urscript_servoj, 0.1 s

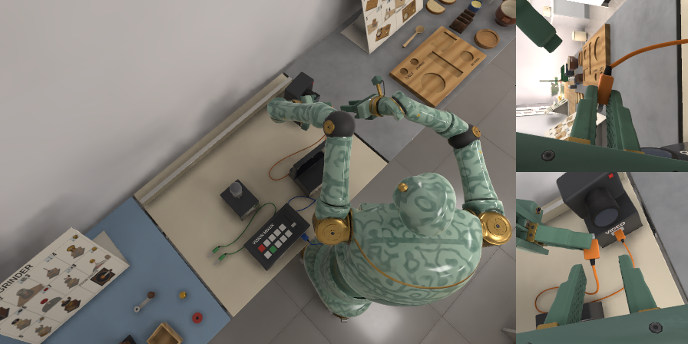R joints 102 1 -65 88 -142 91 24, 541 154 1108, 43 56 -71, 61 -76 -23, 35. L joints 141 -5 143 96 -41 -127 -10, 567 223 1059, 29 -90 -33, -2 34 -94, 11. Torso joints 244. Base. Camera -88 426 2129, 33 5 -94, 3 -100 -4
servoj([1.7824, 0.0229, -1.1371, 1.5388, -2.4748, 1.5912, 0.4149]) # right
rq_move(174) # right
servoj([2.4543, -0.0794, 2.4889, 1.6733, -0.7081, -2.2249, -0.1778]) # left
rq_move(230) # left
set_torso([0.244])
set_base([0.000, 0.000, 0.0000])

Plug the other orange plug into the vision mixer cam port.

servoj([2.4783, -0.0772, 2.5487, 1.7238, -0.5961, -2.2425, -0.0947]) # left
rq_move(255) # left
set_base([0.000, 0.000, -0.0001])
